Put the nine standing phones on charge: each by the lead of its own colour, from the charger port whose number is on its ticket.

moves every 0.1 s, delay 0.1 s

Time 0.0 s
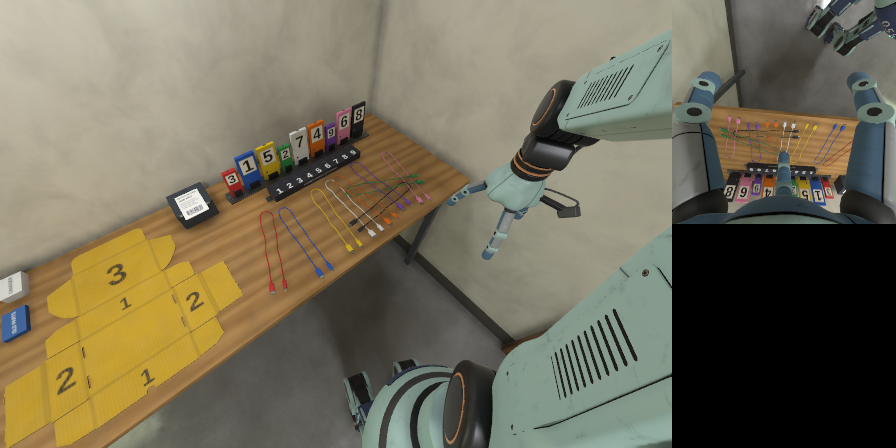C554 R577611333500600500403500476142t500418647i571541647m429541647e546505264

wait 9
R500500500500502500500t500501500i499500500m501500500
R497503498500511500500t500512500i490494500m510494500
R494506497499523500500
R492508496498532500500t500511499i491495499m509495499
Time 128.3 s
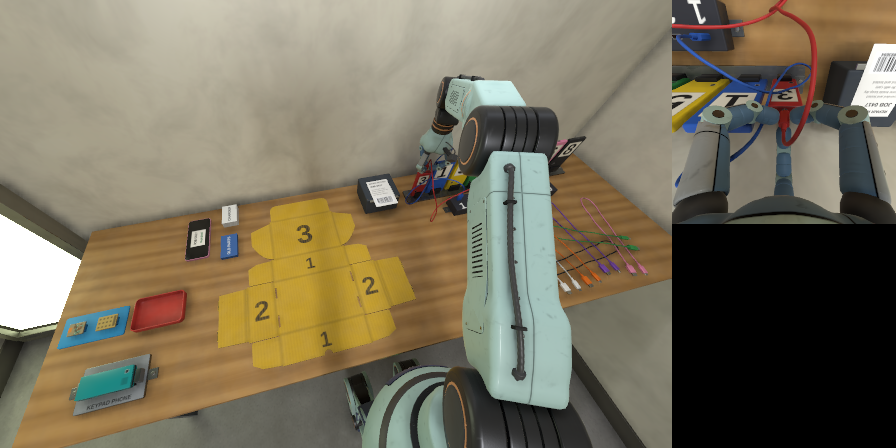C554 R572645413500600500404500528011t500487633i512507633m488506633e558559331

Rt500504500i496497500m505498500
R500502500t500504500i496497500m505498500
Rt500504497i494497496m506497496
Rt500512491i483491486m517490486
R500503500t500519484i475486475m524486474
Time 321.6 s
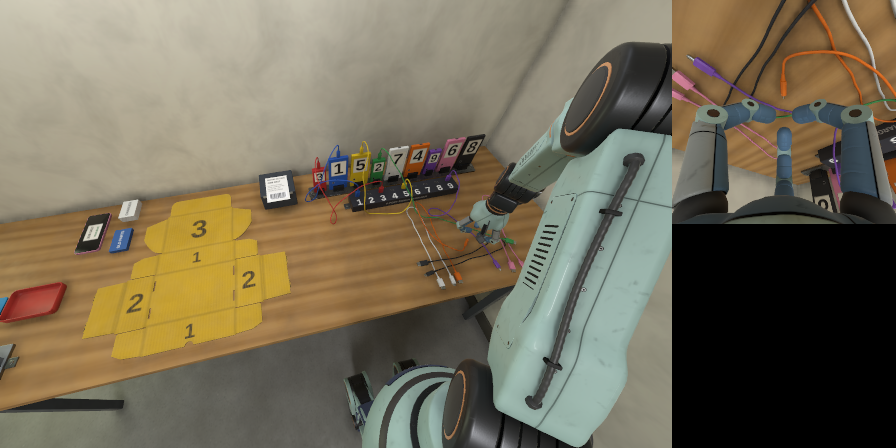C554 R604668363509599515452491587021t500482633i516510633m484510633e572536313

hold
hold
hold
R499506495493500505500
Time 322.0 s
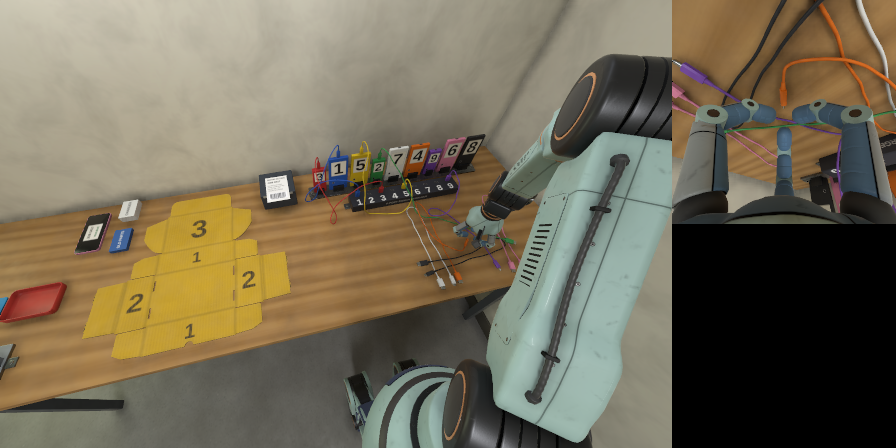C554 R604670363509598515451492587021t500482633i516510633m484510633e573537313

R498512491486500509500
R499514493487499508500
R499512496493499505500
R499510498
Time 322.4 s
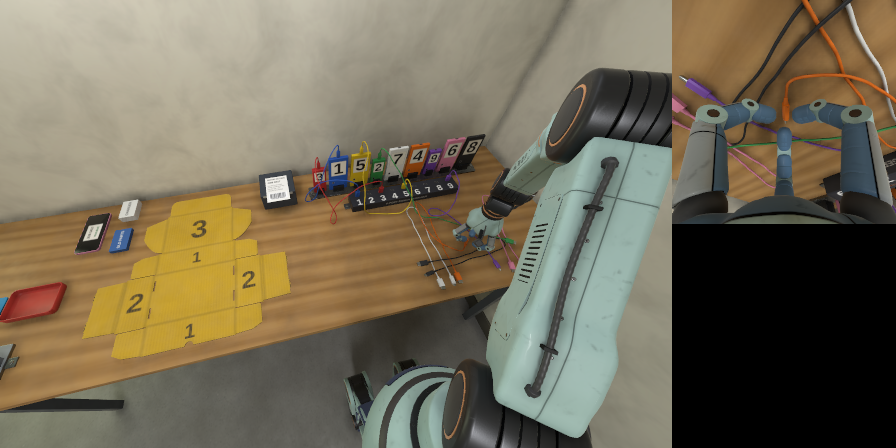C554 R603675359499600499451501587021t500482633i516510633m484510633e576543317

R499508499501500499500
R498506501504500497500
R497504501506500497500
R496504502506500496500
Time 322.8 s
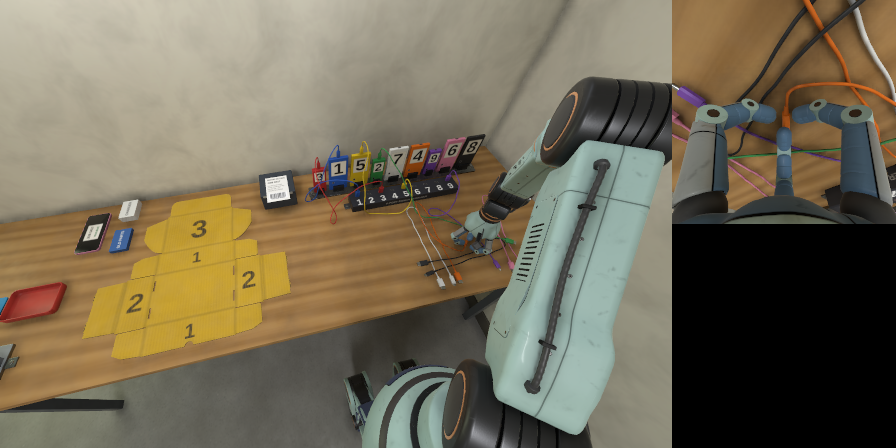C554 R603678360501600502451499587020t500482633i516510633m485509631e576543318

R496505502507500496500m498500502
R496505502508500496500m497500502
R498505500507500496500
R499504500504501497500m496501503
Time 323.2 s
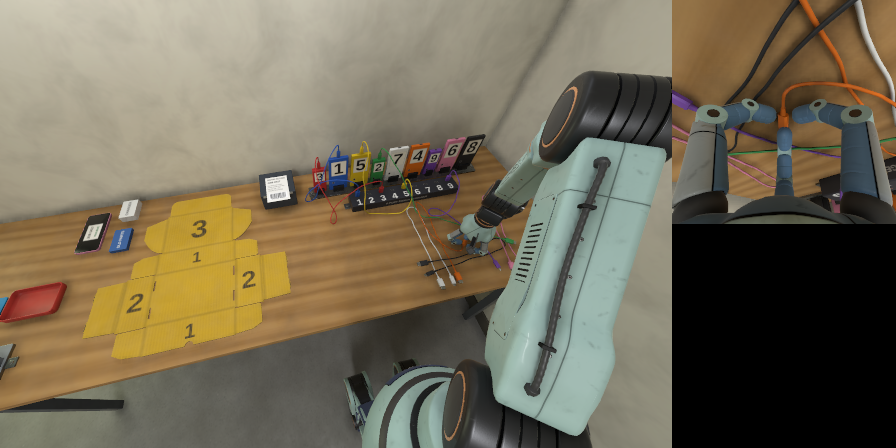C554 R601679361508599514451492587020t500482633i516510633m485509631e574542317

Rm496501503
hold
Rm496502504
hold
R501502502501500499500m495502505
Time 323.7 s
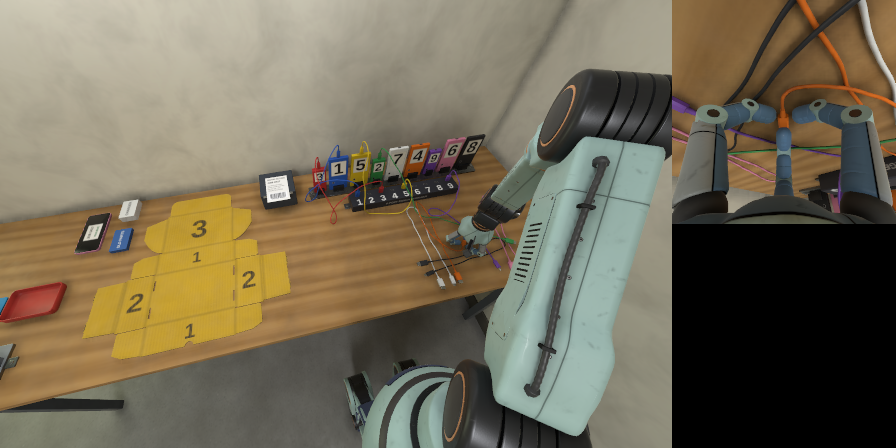C554 R601679361509598515451491587020t500482633i516510633m485508631e574542317

R502503503503500498500
R502504503504500498500
R502504503503500498500t500505500i496497500m501500504
R502504503m503499502
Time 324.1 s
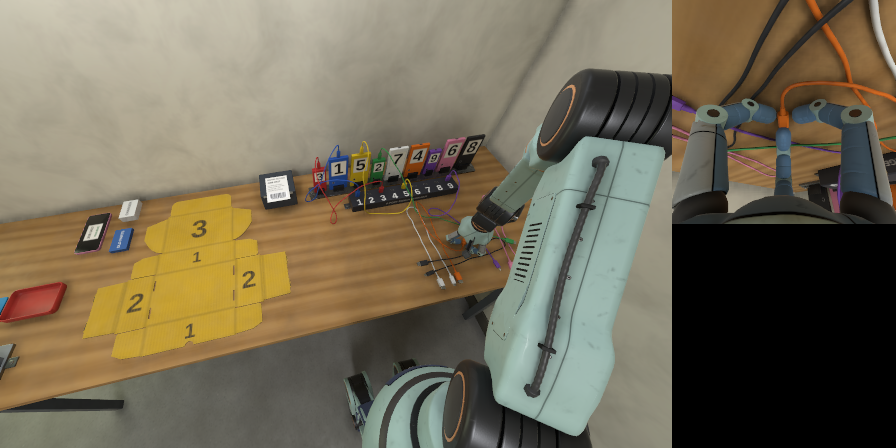C554 R602679363512597520451488586016t500484633i515508633m486507631e573542318

R502504502501500499500t500502500i498499500m501500502
R501504501t500502498i497498498m502499500
R501504501t500504497i495497496m503498499
Rm504498499
